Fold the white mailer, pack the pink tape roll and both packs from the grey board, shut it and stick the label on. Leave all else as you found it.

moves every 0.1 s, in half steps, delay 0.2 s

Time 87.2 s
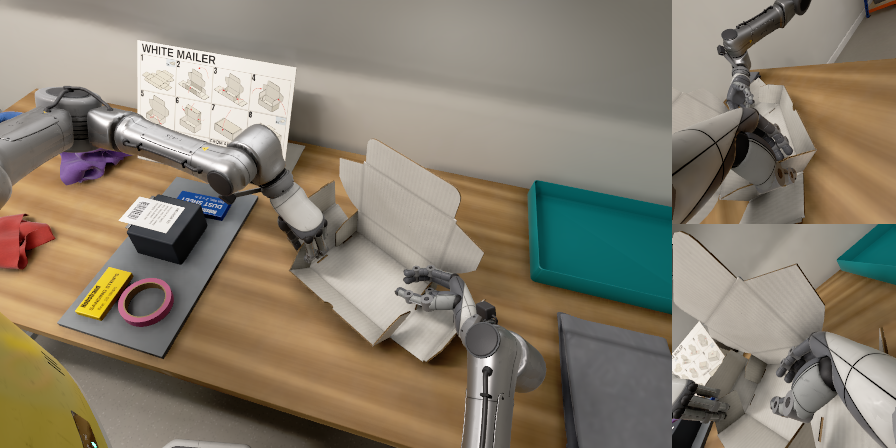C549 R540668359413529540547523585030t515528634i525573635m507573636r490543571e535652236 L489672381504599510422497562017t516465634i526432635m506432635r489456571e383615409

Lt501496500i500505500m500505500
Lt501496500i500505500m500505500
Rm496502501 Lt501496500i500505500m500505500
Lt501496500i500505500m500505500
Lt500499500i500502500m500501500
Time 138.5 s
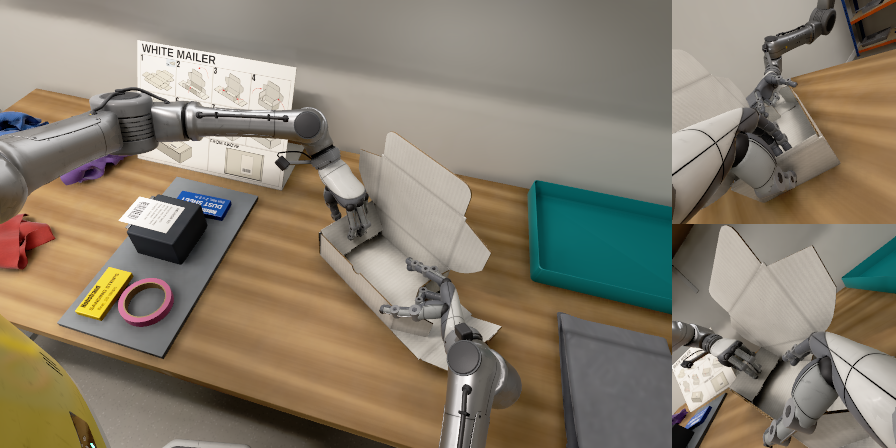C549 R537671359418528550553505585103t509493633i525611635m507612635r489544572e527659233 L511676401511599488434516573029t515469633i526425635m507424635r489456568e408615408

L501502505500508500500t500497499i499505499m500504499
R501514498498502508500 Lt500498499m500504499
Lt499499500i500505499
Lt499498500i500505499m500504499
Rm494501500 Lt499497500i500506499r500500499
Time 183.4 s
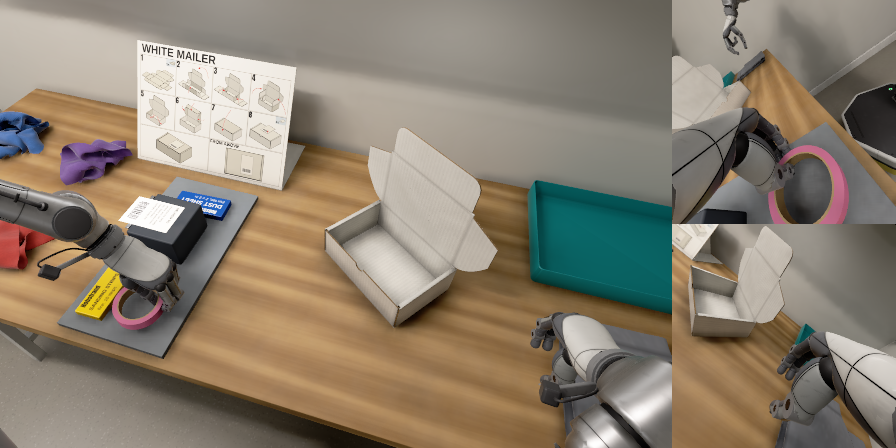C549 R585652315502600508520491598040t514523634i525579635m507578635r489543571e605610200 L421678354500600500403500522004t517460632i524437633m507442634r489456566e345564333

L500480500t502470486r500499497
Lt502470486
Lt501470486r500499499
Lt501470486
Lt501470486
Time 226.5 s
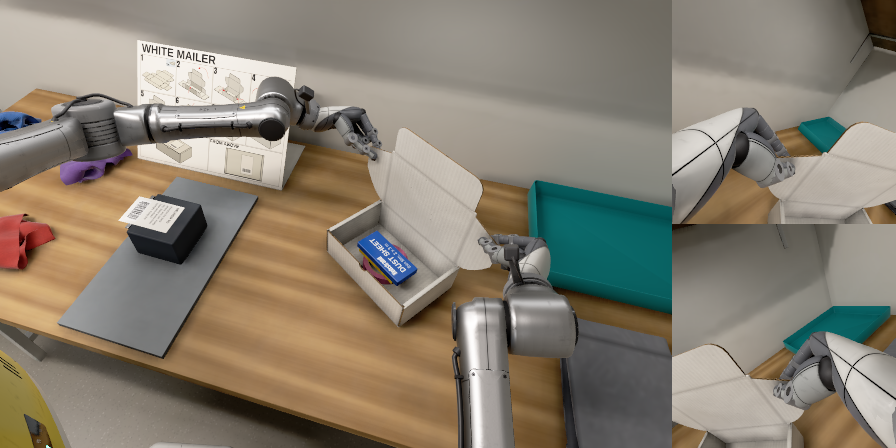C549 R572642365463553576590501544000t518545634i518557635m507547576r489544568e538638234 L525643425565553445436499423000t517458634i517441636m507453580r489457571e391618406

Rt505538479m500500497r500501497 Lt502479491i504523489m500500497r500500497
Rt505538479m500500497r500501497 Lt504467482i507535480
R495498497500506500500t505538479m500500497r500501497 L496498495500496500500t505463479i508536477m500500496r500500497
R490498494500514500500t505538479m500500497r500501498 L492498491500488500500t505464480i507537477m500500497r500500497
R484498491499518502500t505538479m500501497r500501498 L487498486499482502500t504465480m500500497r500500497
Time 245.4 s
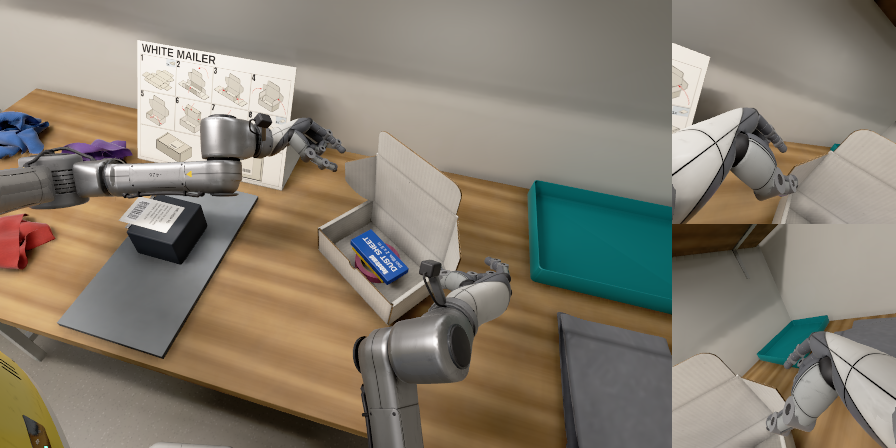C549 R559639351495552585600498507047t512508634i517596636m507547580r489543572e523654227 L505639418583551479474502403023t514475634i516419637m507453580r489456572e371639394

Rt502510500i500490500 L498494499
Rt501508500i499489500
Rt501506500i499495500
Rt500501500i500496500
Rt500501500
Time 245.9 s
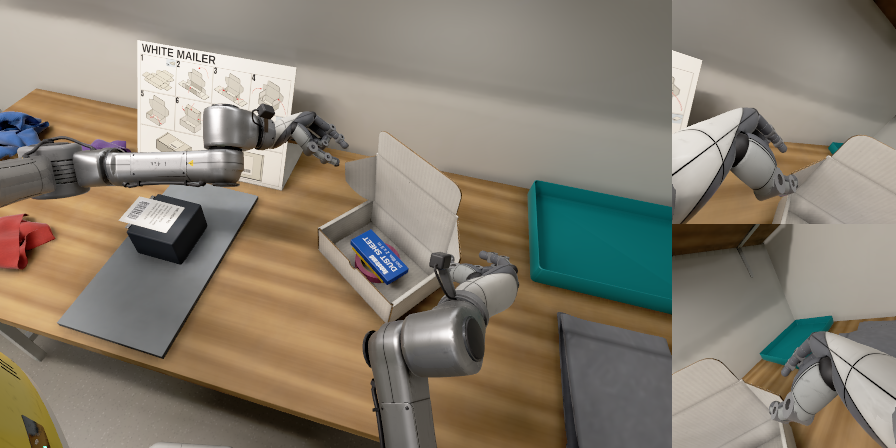C549 R559638352493553585600499509024t514523634i516579636m507547580r489543572e527651228 L505638419582552477473501404023t514475634i516419637m507453580r489456572e372635397

R497506510t500504499i501491498m500500499r500500499 L511506493
R494522535t500501500i500499500m501500500r500500499 L535522488
R495530545m500500501r501500500 L546528485
R494524538m500500501r500500501 L539524488
R494512522 L522514490
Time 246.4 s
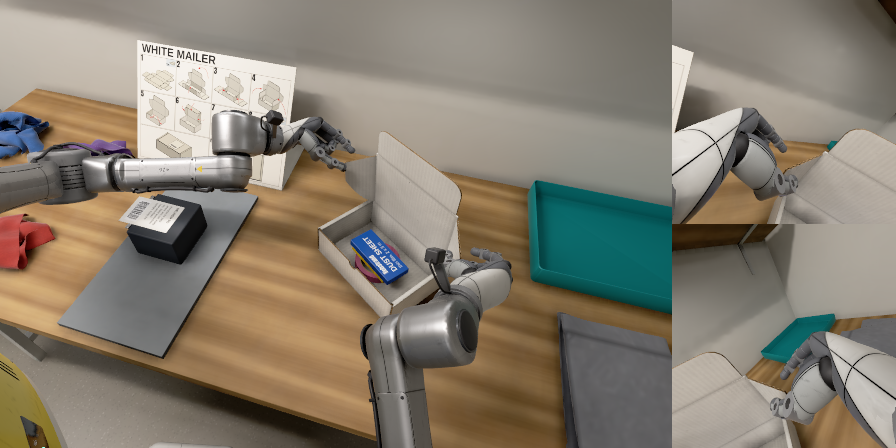C549 R559641357493553585600499509019t514525634i517575635m507547580r489543571e525652231 L511642418582552477472501404023t514475634i516419637m507453580r489456572e375638395

R496502507 L507502492
hold
hold
Rt501504500i500496500 Lt500498500i500511500
Rt501505500i500494500 Lt501496500i500512500
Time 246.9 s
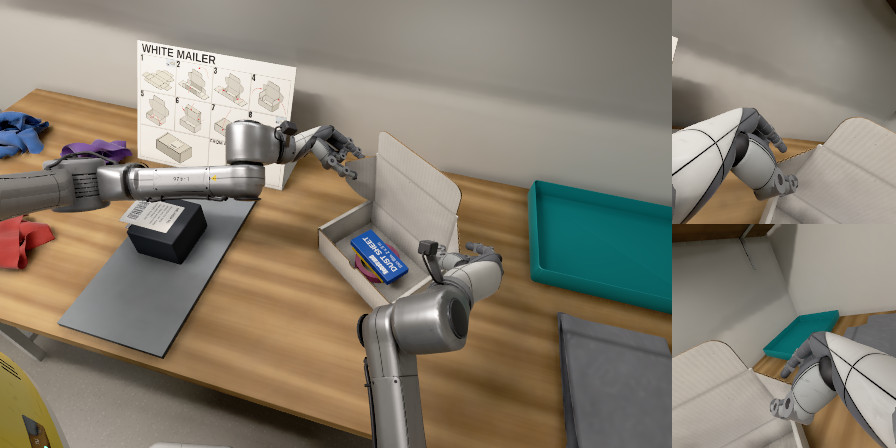C549 R558644362493553585600499509021t514525634i517577636m507547580r489543572e523653236 L515644416582552477473501404023t514475634i516419637m507453580r489456572e381641393

Rt501505500i500494500 Li500512500
Rt501504500i500494500 Lt501496500i501509500
Rt501504500i500494500 Li501510499
Ri500494500 Lt500497500i501509498
Rt501504500i501493500 Lt501496500i501506498
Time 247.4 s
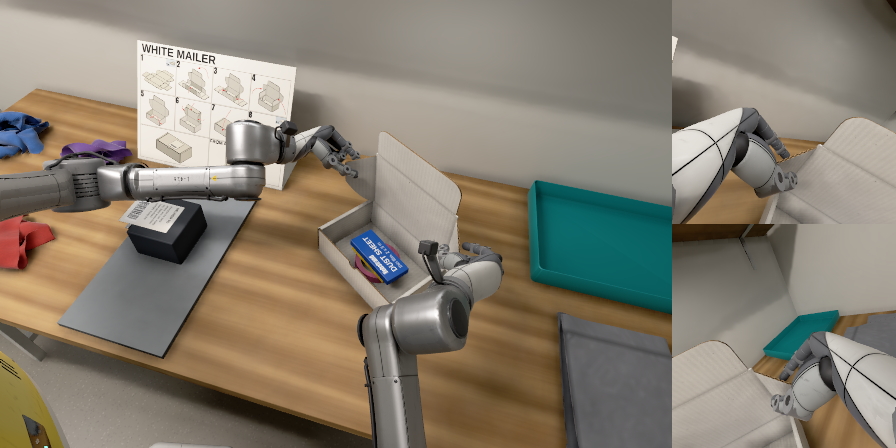C549 R558644362493553585600499509011t515531634i517569636m507547580r489543572e523654236 L515644416582552477473501404011t515471634i517434638m507453580r489456572e381641393

Rt501504500i501493500 Lt501496500i501503499
Rt501504500i501493499 Lt501496500
Rt501504500i501493499 Lt501496500i500502500
Rt500504500 Lt501495500
Rt501504500i500501500 Lt501495500
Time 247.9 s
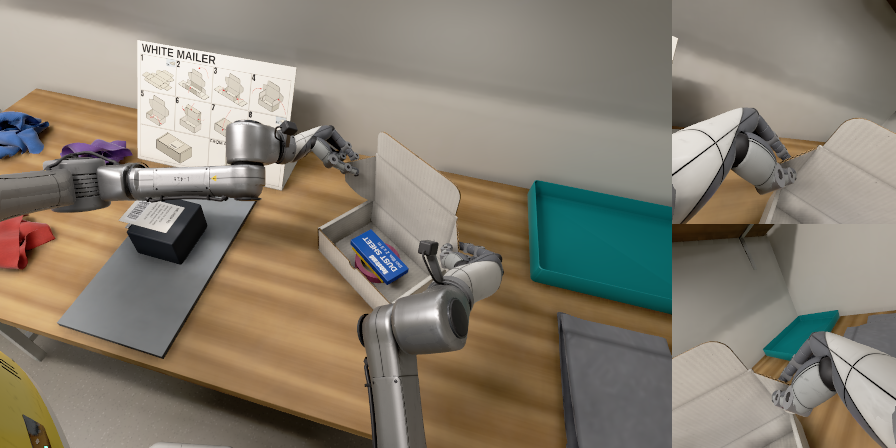C549 R558644362493553585600499509000t516537634i518559636m507547580r489543572e523654236 L515644416582552477473501404001t516465634i518443636m507453580r489456572e381641393

Rt501504500 Lt501496500
Rt500507498i501491497m500500499r500500499 Lt500499500i500501500
Rt502520492i505474489m500500497r500500497 Lt501487495i503517493m500500498r500500498
Rt504532484i508463479m500500496 Lt503473488i506531484m500500496r500500497
Rt504536480i508462476r500500497 Lt505462480i508538477r500500497
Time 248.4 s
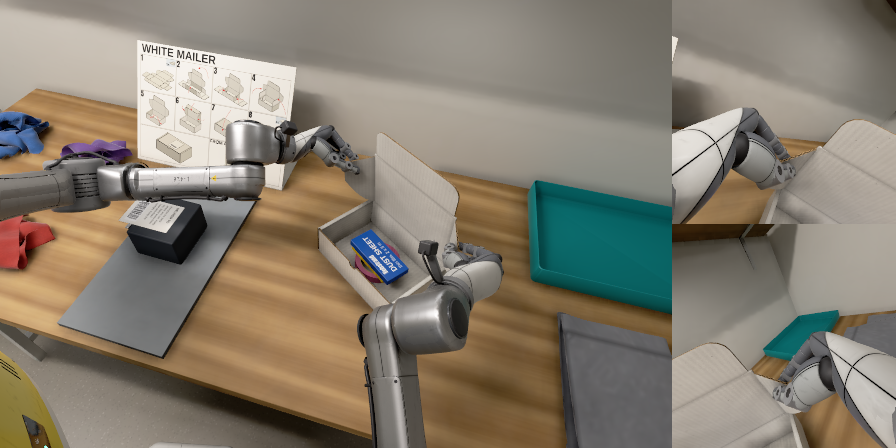C549 R558644362493553585600499509000t517541634i518557635m507547580r489543571e523654236 L515644416582552477473501404000t517461634i518444636m507453580r489456571e381641393

Rt504537480m500500497r500500497 Lt505461480i507535478m500500497r500500497
R491500500500508500500t504536481i508462477m500500497r500500497 L500498491500494500500t505460479i508536476m500500497r500500497
R481500501502520501500t504536481m500500497r500500497 L499500481500484500500t505460480m500500497r500500497
R473500503502530501500t504535481i508461476m500500497r500501497 L500500475500476500500t505461479i508537476m500500497r500500497
R470500508500532500500t504535481m500500497r500501497e457524556 L502500471500472500500t505462480m500500497r500499497e539538464
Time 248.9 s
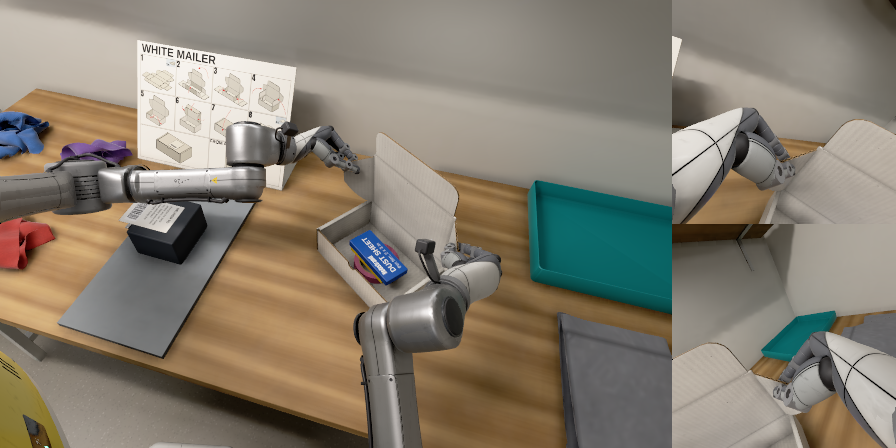C549 R558644362497553585600499504000t517543633i518555635m507547574r489544566e522654237 L515644416583553480476501403000t517459634i518447635m507453574r489456566e381642392

R470500513500532500500t504535481m500500497r500501497e461516561 L507500472501472498500t505462480m500500497r500499497e544534463
R471502518500532500500t504535481m500500497e458512566 L511500472501472498500t505462480m500500497r500499497e550532461
R472502521499532502500t504535481m500501497r500501498e459508569 L512500470498472499500t505462480m500499497r500499498
R473502524499530502500t504535481e469498567 L515500469498474499500t505463480i509540475
R472502521502524501500t504535481m500501499r500502499e485490551 L515502469500480500500t504464481m500499499r500498499
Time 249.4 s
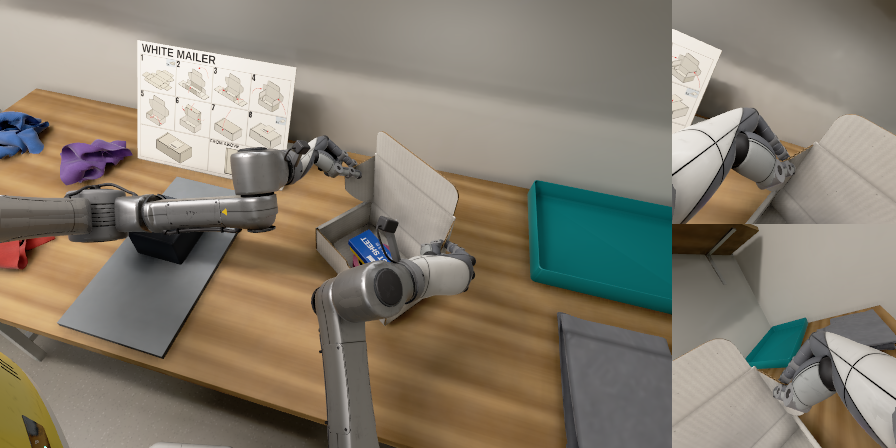C549 R553644363523552582596499473000t517543633i518556636m507547569r489545562e511661251 L515644411585552503503501400000t517458634i518445636m507453570r489455561e390651383

R472506516503512499500t505535481e499490527 L511506469501490498500t504465481
R470512508501502498500t504535481e499498506 L503512467501498498500t504464481
R466518499501498498500t504534481e491508492 L494518467500502496500t504465481
R466526495504496498500t504534481e486516480 L487526467500504496500t505465481
R466534492504494498500t504533481e484520472 L484532468502506497500t504465481i510545473
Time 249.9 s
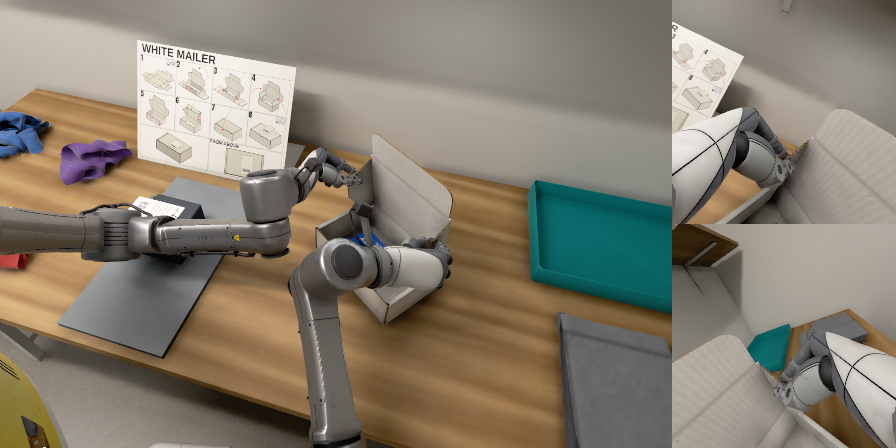C549 R548645364539551577590498456000t518545633i517559637m507548568r489547560e506660260 L515645407584551518519502402000t518456633i517441637m507452568r489453560e398656375

R467538488504494498500t504533481e484520468 L483538470502506497500t504466481
R472542489504494498500t504533481 L484540475500506496500t504466481
R478536494t504533482 L489536480500506496500t504466482
R487526499t504533482 L496524486t504466482
R493516505501494503500t504533482 L503514490t504466482
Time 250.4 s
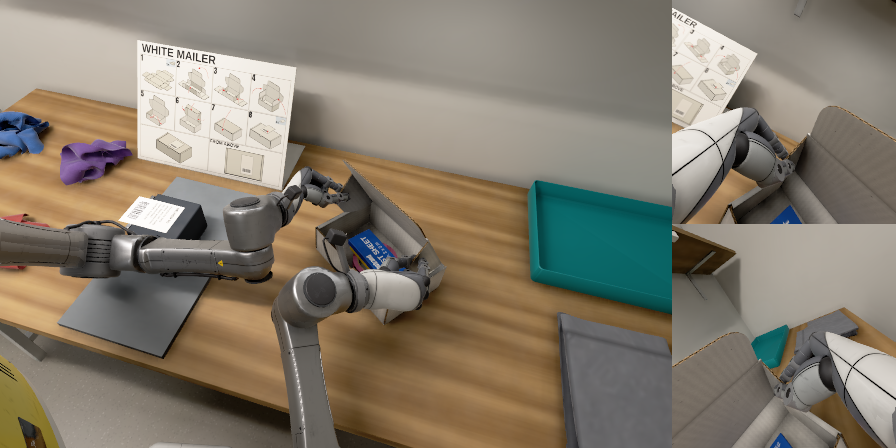C549 R541652359541546579590495456000t518545633i517561637m507548568r489547560e502665252 L508653401587546519520505402000t518456633i517440637m507452568r489453560e389662369

Rt504533482 Lt504466481
Rt504533482 Lt504466481
Rt504533482 Lt504466482
Rt504533482 Lt504466482
R494504510t504533482 L508502493499506502500t504466482
R487500518498496503500t504533482 L509498492t504466482
R483502518t504533482 L509500489t504466481
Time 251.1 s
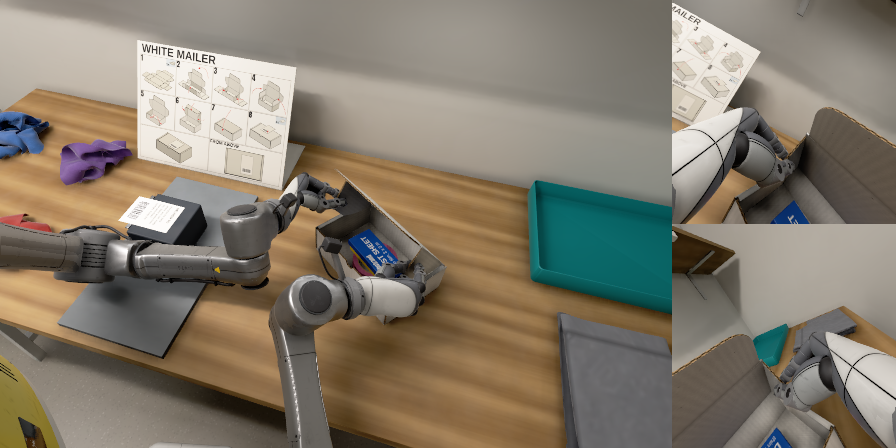C549 R540654358541545579590495457000t518545633i517561637m507548568r489547560e501666250 L507655400587545520519505402000t518456633i517440637m507452568r489453560e387663368

R484508512t504532482 L505506487497506501500t504466481
R484516504502494501500t504531482 L500514484498506499500t504467482
R483522502503494499500t504531483 L497520482t504467482
R485524503t503531483i510453473 L497522485499506497500t504467482
R488516505t503531483 L501516487t504467482
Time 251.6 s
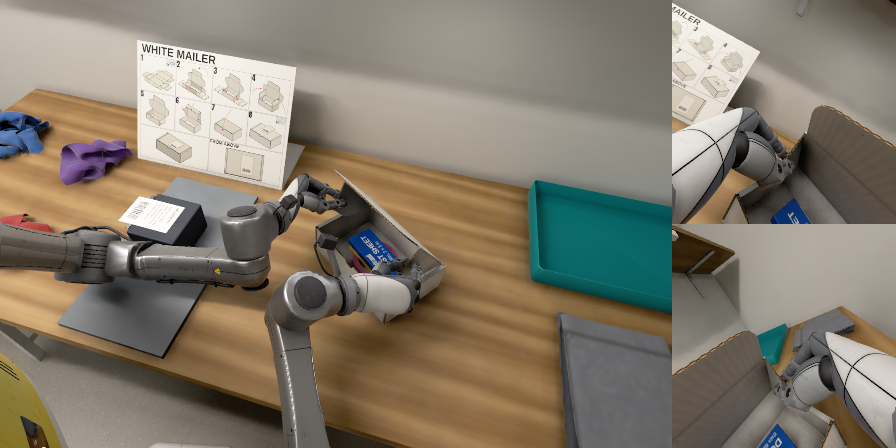C549 R538655359542545579589495455000t518546632i517563637m507548568r489547560e499667252 L507656400587545520519506402000t518455633i517439637m507452568r489453560e386664367

R492510507t503531483 L503508490t504467482
Rt503531483 Lt503467482
Rt503531483 Lt503467482
Rt503531483 Lt503467482
Rt503531483 Lt503467482
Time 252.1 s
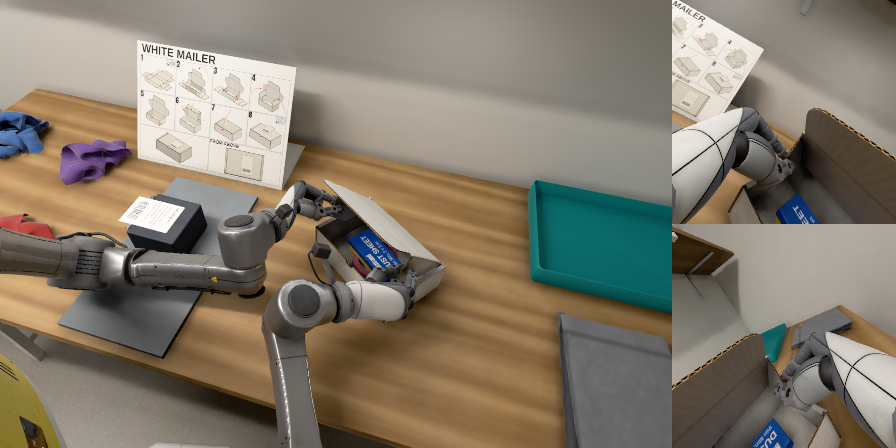C549 R536658359543544579589494455000t518546632i517563637m507548568r489547560e497668250 L506658399588544520519506402000t518455633i517439637m507452568r489453560e384665365

R491514504500494500500t503531483e507500492 L502512492500506500500t503467482e492496509
R486530501503494499500t503531483e503504483 L496528491501508498500t503467482
R485540498503494499500t503531483 L492538491501508498500t503467482i510547472
R489540496503494499500t503531483 L493538492501506498500t503467482
R492536498503494499500t503531483 L495534493500506496500t503467482
R494532499501494498500t503531483 L496532495t504467482
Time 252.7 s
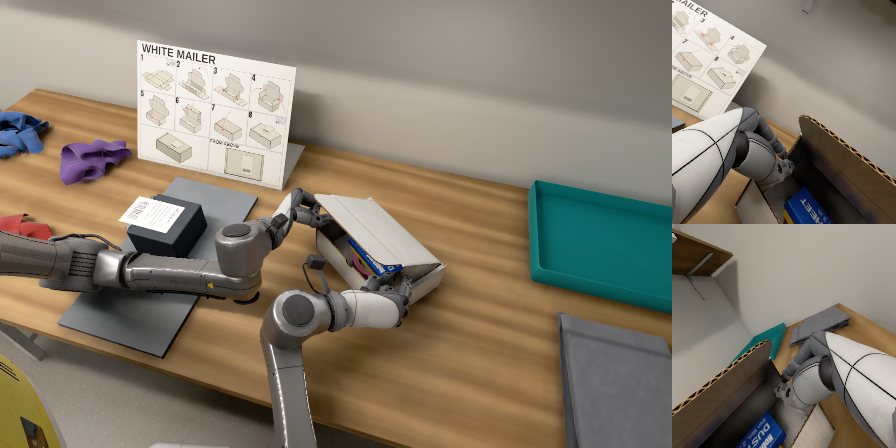C549 R535663358544542580589493455000t518546632i517563637m507548568r489547560e497669248 L504664398589542520518507402000t518455633i517439637m507452568r489453560e381666364

R497528498t503531483 L498526496501504498500t504466482
R498522499500496500500t503531483 L499520497t504466481
R500510500t503531483 L499508497t504466481
R499496502498496503500t503531483 L500494500496504502500t504465481e500492516
R501480503496496507500t503531483e513494505 L502480501495504504500t504465481e503488523
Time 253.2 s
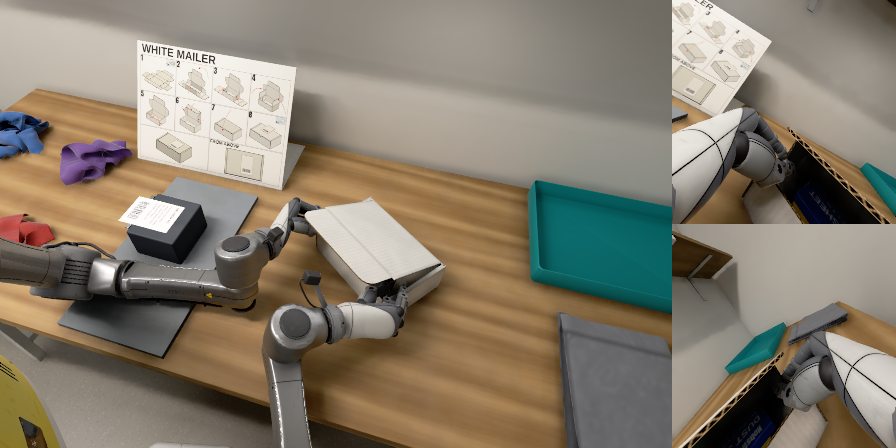C549 R534669357544539581589491455000t518546632i517562637m507548568r489547560e495670244 L503669398590539520518509402000t518456633i518440637m507452568r489453560e378668361

R504466505496496507500t503531483 L503464502494504506500t504465481e509486524
R506460506497496505500t503531483 L506458501494504506500t504466481e517486523
R508462507497496505500t503531483 L511460501497504505500t504466481e519486523
R505470507t501516493i505475490 L509470500498504503500t502482493i505525490e515488518
R501484503501496503500t500499500i500499500 L505482499t500501500i500501500
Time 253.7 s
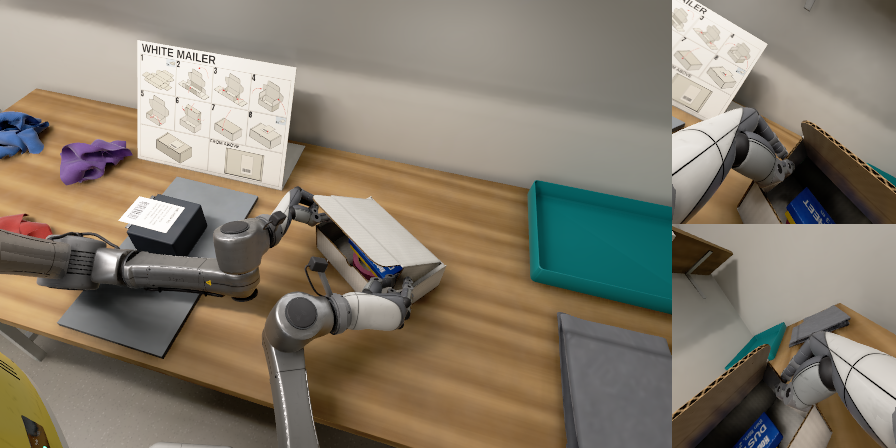C549 R536662357542543580590493456000t518546632i517562637m507548568r489547560e497669246 L504663400588543518517506402000t518456633i517440637m507452568r489453560e379666365

Ri500501500 Li500499500
Lt500501500
Rt500499500i500499499
Lt500501500i500500499
R498500499500500500500t499496500i499505499m500500501 Lt499504500i499493500m500500501r500500501
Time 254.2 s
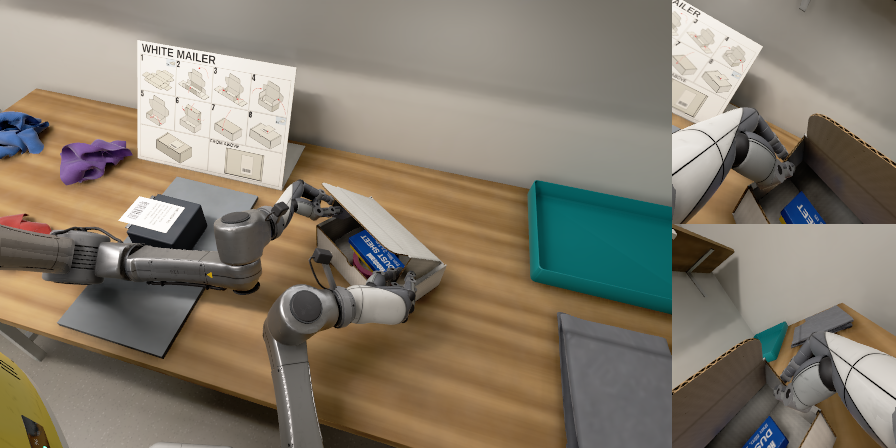C549 R536659358541544580590495457000t518544633i517564637m507548568r489547560e499668248 L505660400588544517516506401000t517458634i517438637m507452568r489453560e381664367

Rt498490500i499509497m500499506r500498505 L500500496500500500500t499509500i499487499m500501506r500502505
Rt498490501i499510497m500497505 Lt499509500i499486498r500501505
Rt499495501i500505497m500499506r500499506 L499500497t499504500i499489496m500503505r500501506
Rt500500501i500498500m500501504r500499506 Lt500500501i500501499m500502504r500501505
Ri500494501m500501505 L498498499i500507500m500501504r500502505
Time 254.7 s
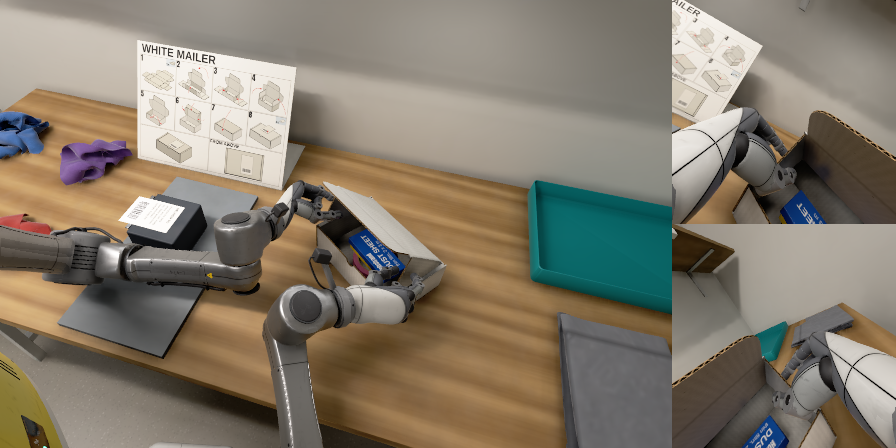C549 R536659358541544580590495457010t516534633i516573635m507546573r489545565e498668248 L505660400588544517516506401011t516467634i516427636m507453574r489454565e381664367

Ri500494501m500499503r500499503 Lt500498500i501509500
Rm499500502 Lt500499500r500501502
Ri500498500m499500502 Li500503500m500499502
Ri500498500m500501502r500500501
R491496492t499495500i500502500 L491496492t499505500i499495500
R475494479t499492500i500507499 L474494481t499508500i500490500m500499501
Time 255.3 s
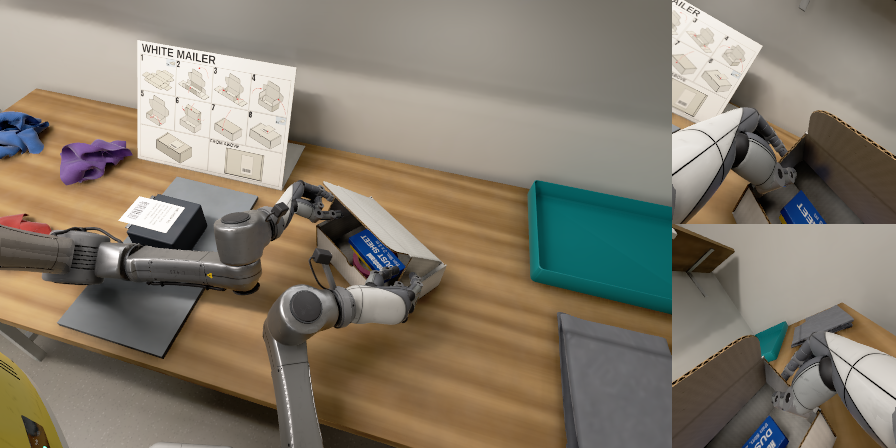C549 R536659358541544580590495457007t516535634i516569636m506547579r489544571e499668248 L505660400588544517516506401006t516466634i517432635m507454578r489457571e381664367

R472492464t498490500i500511499 L459494483t498510500i500488500
R485492450t499492500 L448492498i500493500e453496506
R509496443i500504500e513502450 L450494522e449486517
R537500443e525496443 L458498550e454480524
R544500456 L470500552e466480524
